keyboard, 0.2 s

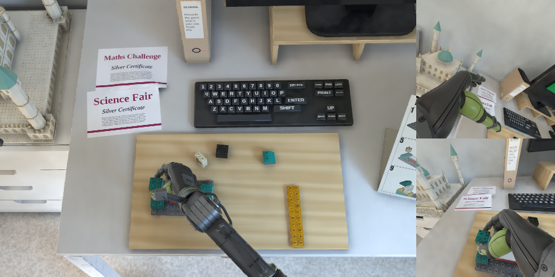R -190 1304 464, -65 75 8, 13 1 99, 15, tips 15 26 124, 16 67 125, 7 45 63, -10 43 56, -22 42 51. L -501 1004 503, 84 38 38, 43 -6 -90, 96, tips 15 12 123, 21 -106 124, 4 -106 125, -13 -107 122, -28 -104 102. Base. Camera 1395, -4 91 41, 100 5 0

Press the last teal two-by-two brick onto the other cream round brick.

R> a1 f1 s5 q2 x15
